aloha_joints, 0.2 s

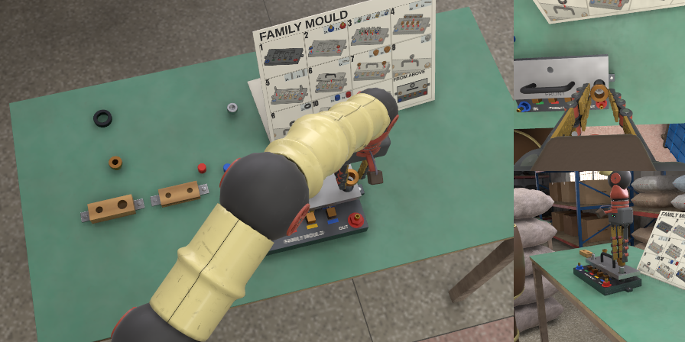R joints 71 35 26 72 1 46 -51, 260 -640 133, 1 0 -100, -34 -94 0, 35. Torso joints 284. Base. Camera -99 -149 1433, 33 -23 -91, -56 -83 1
[1.232, 0.617, 0.454, 1.259, 0.014, 0.805, -0.898, 0.26, 0.284, 0.000, 0.000, 0.000]

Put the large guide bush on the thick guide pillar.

[1.235, 0.632, 0.458, 1.252, 0.024, 0.795, -0.909, 0.19, 0.284, 0.000, 0.000, 0.000]
